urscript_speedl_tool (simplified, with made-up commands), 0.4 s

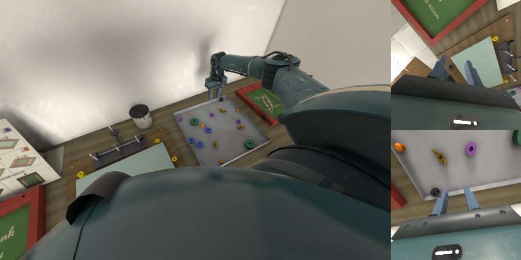R 110 494 618, 1 100 0, -89 1 -45, 38. L -449 322 -8, 0 100 -2, 25 1 97, 45. Base. Head -31 53. Camera 1366, 0 80 60, 100 0 0

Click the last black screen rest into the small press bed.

right: speedl(in_tool([0.000, 0.000, 0.000, 0.00, 0.00, 0.00]), a=5)
right: rq_move(167)
left: speedl(in_tool([0.000, 0.000, 0.000, 0.00, 0.00, 0.00]), a=5)
left: rq_move(150)
set_base([0.020, -0.113, -0.043])
set_head([0.00, 0.00])
